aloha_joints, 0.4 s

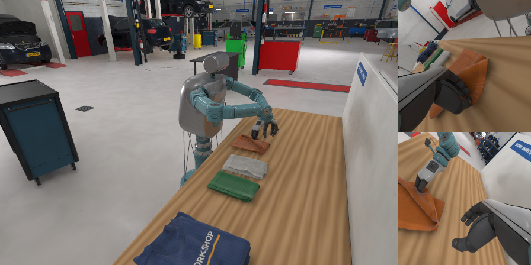R joints 102 52 -92 92 103 -59 -21, 554 -219 967, -4 -7 -100, 53 84 -8, 46, tips 15 16 124, 21 77 125, 4 77 125. L joints 75 24 -84 90 94 -58 -48, 436 -3 816, 0 0 -100, 26 96 0, 8, tips 17 -38 121, 20 -59 123, 4 -64 124. Torso joints 262. Base. Camera 704 -1514 1623, -39 80 -45, 90 43 -3
[1.304, 0.416, -1.467, 1.576, 1.635, -1.021, -0.834, 0.08, 0.017, -0.038, 0.121, 0.020, -0.059, 0.123, 0.004, -0.064, 0.124, 1.787, 0.900, -1.611, 1.599, 1.795, -1.036, -0.365, 0.48, 0.015, 0.016, 0.124, 0.021, 0.077, 0.125, 0.004, 0.077, 0.125, 0.262, 0.000, 0.000, 0.000]

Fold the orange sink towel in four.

[1.300, 0.406, -1.472, 1.569, 1.627, -1.018, -0.827, 0.00, 0.019, -0.063, 0.110, 0.020, -0.039, 0.116, 0.004, -0.052, 0.120, 1.787, 0.900, -1.611, 1.599, 1.795, -1.036, -0.365, 0.48, 0.015, 0.016, 0.124, 0.021, 0.077, 0.125, 0.004, 0.077, 0.125, 0.262, 0.000, 0.000, 0.000]
